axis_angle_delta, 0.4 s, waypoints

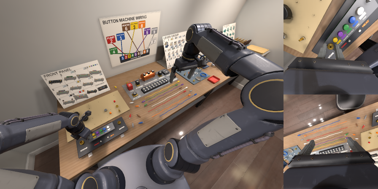R 380 -366 356, 0 0 -100, 0 100 0, 110. L 333 236 84, 0 0 -100, -70 -72 0, 28. Base. Camera 46 -24 704, 62 -20 -75, -31 -95 0

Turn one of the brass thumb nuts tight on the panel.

right position: 0.0 0.0 0.0
left position: 0.0 0.0 0.0; rotation: -0.03 -0.04 1.00 11.1; gripper: 0.0
base: 0.0 0.0 0.0
